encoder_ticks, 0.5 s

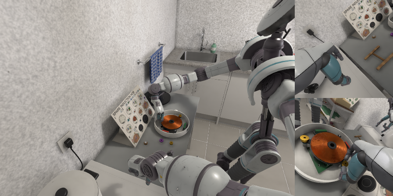R joints 59 32 -64 84 91 -79 -82, 605 -62 826, 2 0 -100, -53 85 -2, 13, tips 25 35 133, 26 83 135, 9 54 92. L joints 28 93 -44 115 71 -28 14, 521 500 956, 1 0 -100, -95 31 0, 50, tips 21 -10 153, 21 -106 155, 8 -54 93. Torso joints 550. Base. Camera 301 879 1702, 33 -76 -56, -93 -37 -4
2722,2410,1320,3002,3084,1146,1117,13,25,35,133,26,83,135,9,54,92,2370,3110,1546,3354,2859,1734,2212,50,21,-10,153,21,-106,155,8,-54,93,550,0,0,2048

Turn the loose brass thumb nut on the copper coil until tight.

2769,2354,1278,2925,3103,1006,916,15,24,34,133,26,83,135,9,54,92,2370,3109,1546,3352,2862,1735,2209,49,21,-10,153,21,-106,155,8,-54,92,550,0,0,2048
